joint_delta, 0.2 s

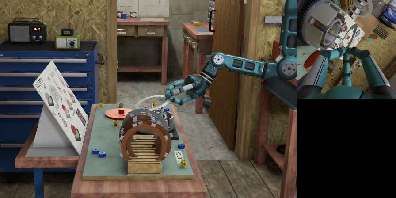R joints 7 -7 107 18 -68 -33, 523 50 155, 89 39 -24, 21 12 97, 0, tips 0 -10 153, 4 2 151, -3 2 150. Torso joints 836. Base. Camera 582 1654 597, 1 -96 -27, -100 -2 2

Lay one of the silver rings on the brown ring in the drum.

R524504455533533430541t500532476i468482467m532482468
